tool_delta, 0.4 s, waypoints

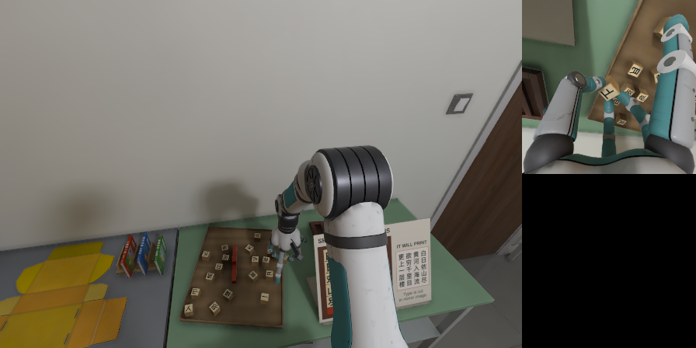R 86 769 557, 0 100 0, -82 0 57, 27, tips 0 -22 146, 102 -33 138, 12 17 146, -13 17 146, -102 -34 138. Base. Camera 876, 0 58 81, 100 0 0

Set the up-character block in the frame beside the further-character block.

R412463499500500574486t500502499i500500500m500499500r501498499l496499497 B500500500
